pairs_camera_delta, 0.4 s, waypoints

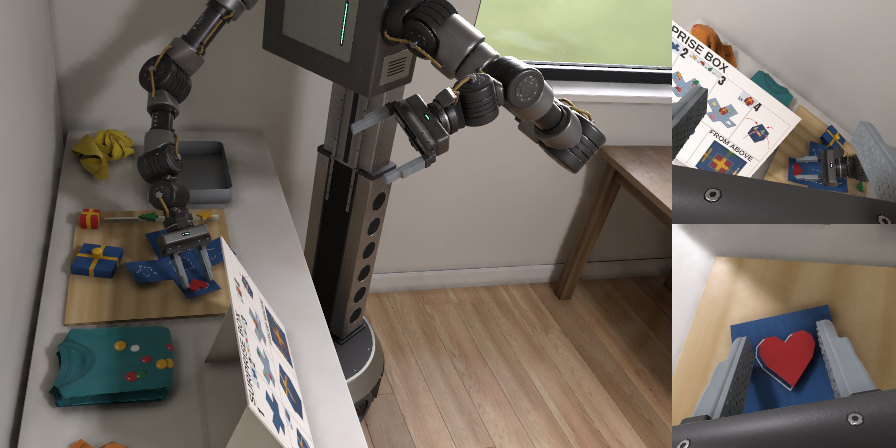R -320 129 1529, 33 94 -9, -81 24 -54, 49. L 66 -127 1155, -88 45 -12, -45 -77 45, 110. Base. Camera 1040, 14 -82 -56

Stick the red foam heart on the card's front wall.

R: position x=-1 y=-5 z=+1 | L: position x=+0 y=+0 z=+0 | base forward=+0 left=+0 turn_left=+0.0
